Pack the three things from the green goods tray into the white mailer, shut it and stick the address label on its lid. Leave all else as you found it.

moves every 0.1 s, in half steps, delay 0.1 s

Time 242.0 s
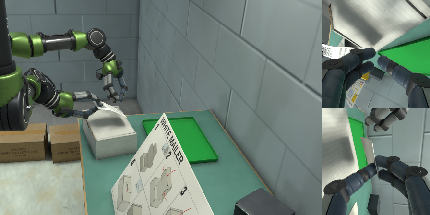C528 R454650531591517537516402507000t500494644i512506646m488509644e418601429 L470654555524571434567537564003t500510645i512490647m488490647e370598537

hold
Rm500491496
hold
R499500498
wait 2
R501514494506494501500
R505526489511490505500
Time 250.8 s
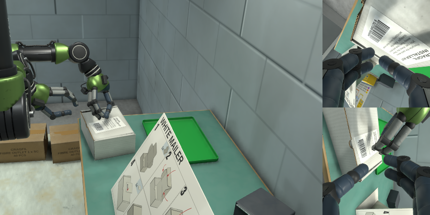C528 R433647519578548540546413516027t500477645i512522647m488522646e423599417 L459660533524571434568537564011t500515646i512487647m488486647e354601526

R501484478t500482500m500518500 L472446557t500526500i500477500m500476500
R503478472 L463432573i500480500m500481500
R504476466 L459422583
R504478468 L461428577
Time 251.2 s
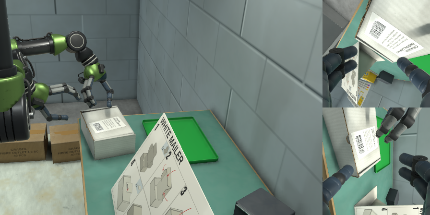C528 R434644516578548540546413516068t500456645i512542647m488542647e424598415 L454651542524571434567537564064t500542646i512462647m488461647e353601526

R502482474 L466440562
R500486482 L475458541
R500492492 L486476523m500499500
hold
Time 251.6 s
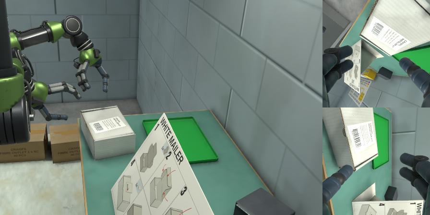C528 R435642512578548540546413516069t500456645i512543647m488543647e425597410 L449642552524571434567537564069t500544646i512457647m488458647e353601527

hold
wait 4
L499500498
L499500496
hold
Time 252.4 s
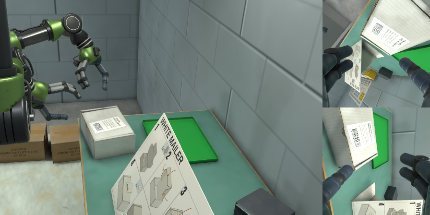C528 R435641512578548540546413516069t500456645i512543647m488543647e425597410 L449642552524571434568537564070t500544646i512457647m488457647e354601528

hold
hold
hold
hold
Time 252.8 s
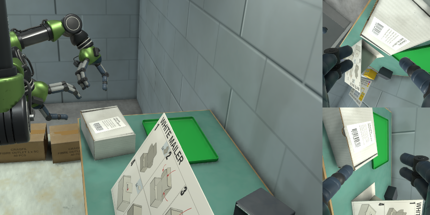C528 R435641512578548540546413516069t500456645i512543647m488543647e425597410 L449642552524571434568537564070t500544646i512457647m488457647e354601528

hold
hold
hold
hold
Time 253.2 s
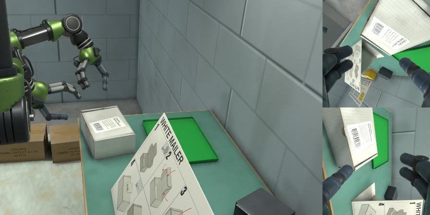C528 R435641512578548540546413516069t500456645i512543647m488543647e425597410 L449642552524571434568537564070t500544646i512457647m488457647e354601528

done
